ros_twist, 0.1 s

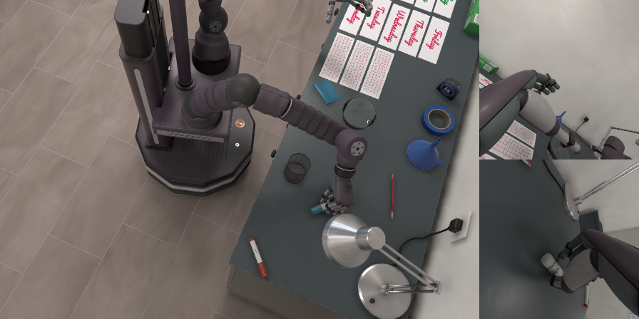R 536 -518 865, -41 -24 -88, 50 -86 0, 8, tips 15 24 140, 16 58 140, 7 37 67, -9 36 58, -23 35 53. L 533 88 1099, 26 -97 -1, -92 -24 -29, 114, tips 15 24 137, 21 -109 141, 4 -109 141, -13 -110 136, -28 -111 118. Camera 215 -969 2271, 1 38 -92, 99 11 6

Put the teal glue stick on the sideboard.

right_twist: {linear: {x: 0.000, y: 0.000, z: 0.000}, angular: {x: 0.00, y: 0.00, z: 0.00}}
right_gripper: {position: 0.000}
right_thumb: {thumb_x: 0.000, thumb_y: 0.000, thumb_z: 0.000}
right_index: {index_x: 0.000, index_y: 0.000, index_z: 0.000}
right_middle: {middle_x: 0.000, middle_y: 0.000, middle_z: 0.000}
right_ring: {ring_x: 0.000, ring_y: 0.000, ring_z: 0.000}
right_little: {little_x: 0.000, little_y: 0.000, little_z: 0.000}
left_twist: {linear: {x: 0.000, y: 0.000, z: 0.000}, angular: {x: 0.00, y: 0.00, z: 0.00}}
left_gripper: {position: 0.114}
left_thumb: {thumb_x: 0.000, thumb_y: 0.000, thumb_z: 0.000}
left_index: {index_x: 0.000, index_y: 0.000, index_z: 0.000}
left_middle: {middle_x: 0.000, middle_y: 0.000, middle_z: 0.000}
left_ring: {ring_x: 0.000, ring_y: 0.000, ring_z: 0.000}
left_little: {little_x: 0.000, little_y: 0.000, little_z: 0.000}
